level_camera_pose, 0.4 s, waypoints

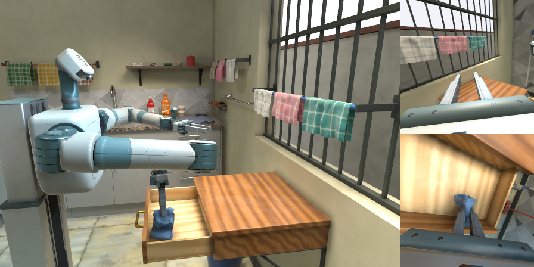R -159 570 971, 9 95 -31, 27 -33 -91, 12. L 30 283 1294, 86 4 -50, -50 0 -86, 39. Base. Camera 1372, 0 23 97, 100 1 0
R460643493509595469527467409012 L507571573586504450450500414039 B500500500

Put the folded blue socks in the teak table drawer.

R458651502512591459525458413006
